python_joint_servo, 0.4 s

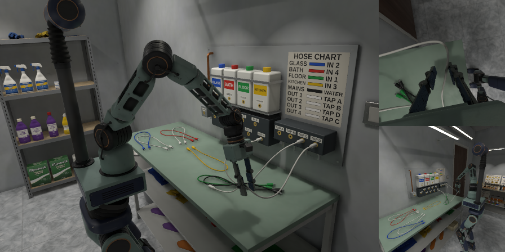R joints 64 37 42 113 -62 44 102, 421 -317 145, 3 -31 -95, -100 -9 0, 36. Torso joints 400. Base. Camera -195 -960 700, 48 82 -32, 85 -52 -6
arm.servo_j([1.125, 0.646, 0.728, 1.972, -1.074, 0.774, 1.784])
arm.gripper.move(0.036)
torso.move(0.400)
base.move(0.000, 0.000, 0.000)

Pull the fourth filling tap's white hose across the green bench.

arm.servo_j([1.151, 0.620, 0.761, 1.967, -1.037, 0.800, 1.749])
